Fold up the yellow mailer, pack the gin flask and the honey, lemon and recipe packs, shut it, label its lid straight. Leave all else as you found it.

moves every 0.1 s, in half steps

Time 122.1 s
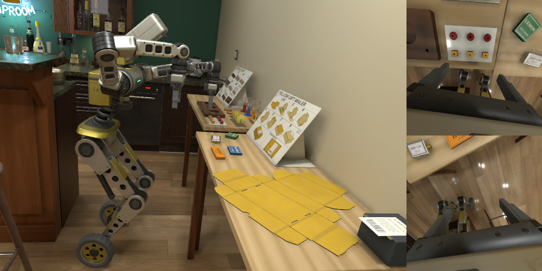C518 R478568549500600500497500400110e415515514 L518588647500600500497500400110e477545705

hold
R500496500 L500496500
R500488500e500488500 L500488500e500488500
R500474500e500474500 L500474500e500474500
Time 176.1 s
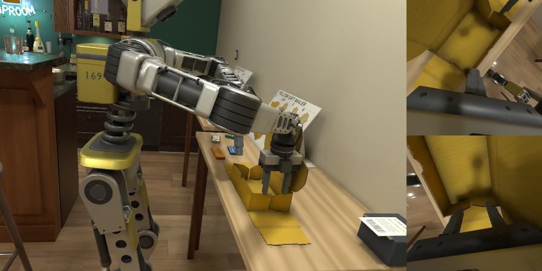C518 R564603440503600500598497518052e518531386 L540592484514594469423491437000e517528571

L492506589516428521500e481484536
L496506588516428521500
L501510591514430523500
L508518591514432521500
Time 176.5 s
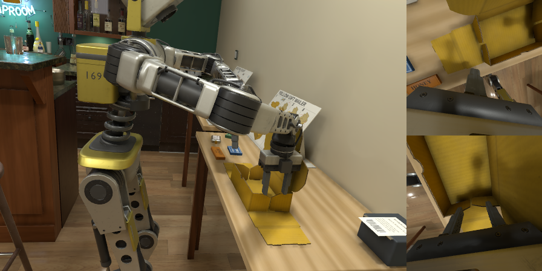C518 R564603440503600500598497518052e518531386 L539593504511598486467491406000e512526579

L516524593514434521500
L526536597513440519500
L531548593512450515500e481508522
L527562571508470508500
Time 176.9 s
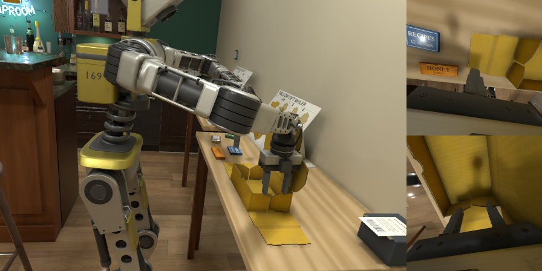C518 R564603440503600500598497518052e518531386 L544601524501600499511498401000e507527585

L524568543
L518558520
L512540505
L506522500
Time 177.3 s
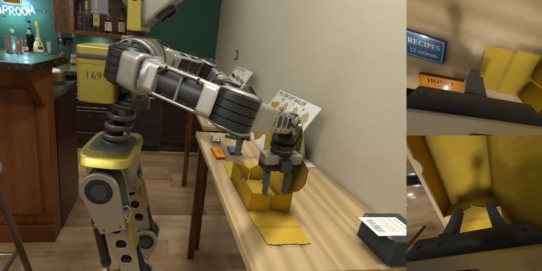C518 R564603440503600500598497518052e518531386 L547612530500600500516500401000e507532584

hold
hold
hold
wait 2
L503500497
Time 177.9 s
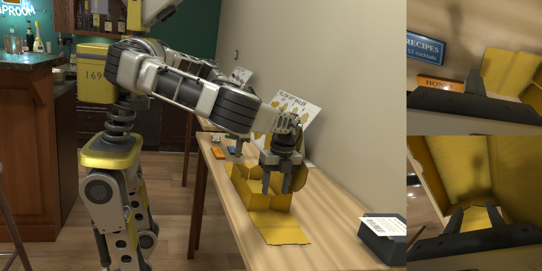C518 R564603440503600500598497518052e518531386 L547613530500600500516500401000e507533584

hold
hold
hold
L499520498
L499536496
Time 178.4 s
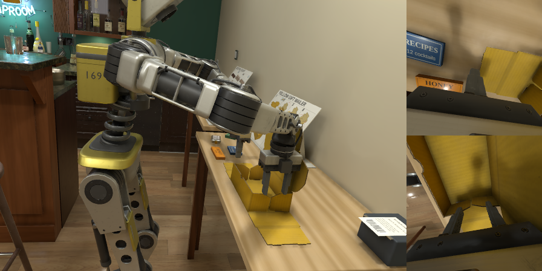C518 R564603440503600500598497518052e518531386 L548613530501600500516500401000e507534583

L501534496
L502522493
L503510489
L503502487
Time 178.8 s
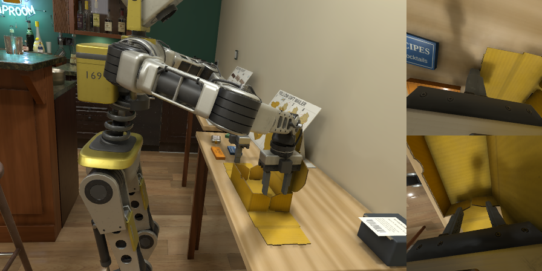C518 R564603440503600500598497518052e518531386 L548619529500600500516500401000e508536582

L503492487498500501500
L503478489496500501500
L504464484487500499500e492480517
L505460480476500496500
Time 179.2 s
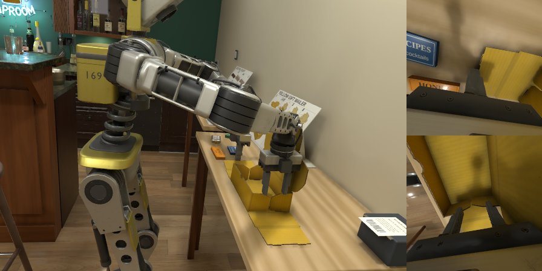C518 R564603440503600500598497518052e518531386 L548615528500600498516498401000e507534583

L507460471467500494500
L509460463461500494500
L510466452457500493500
L510478446459500492500
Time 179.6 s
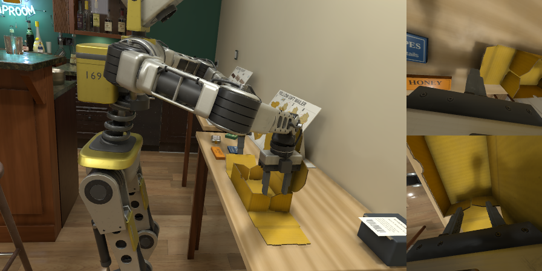C518 R564603440503600500598497517052e518531386 L549607522504596472516472405000e501533589

L512504451466500490500
L513530462477498490514
L512542476487496491500
L512518484493496489534
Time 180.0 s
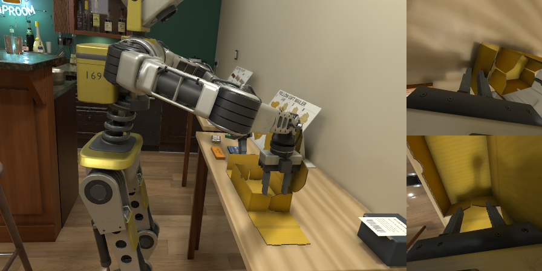C518 R563603440503600500598497517052e518531386 L550609515510589456514455412014e499538590

L510496491493496489500
L512482491493494489530
L513480486491494488500
L514482476488492487506e495496505
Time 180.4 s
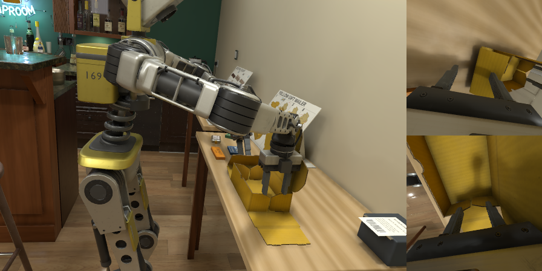C518 R563603440503600500598497517052e518531386 L553607512520585451513448415071e497539591

L513486463487492489500
L513488449485494490495
L512494445483496492500
L513498449484498494488
